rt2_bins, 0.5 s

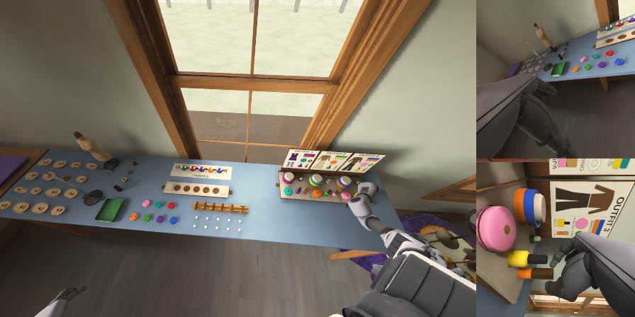R 79 -852 83, -47 -69 -55, 70 -68 25, 14, tips 14 26 124, 22 66 125, 5 44 65, -12 42 57, -28 40 52. L 430 400 239, 0 0 -100, -100 0 0, 96, tips 15 12 123, 26 -105 124, 5 -106 125, -16 -106 122, -40 -102 103. Base. Camera 219 -43 908, 47 -35 -81, -59 -81 0

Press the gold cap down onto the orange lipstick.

0 128 128 147 128 128 128 216 129 128 128 128 128 128 128 128 132 128 128 133 128 127 132 128 128 128 128 128 128 0 128 128 128 128 128 128 128 128 128 128 128 128 128 128 128 128 128 128
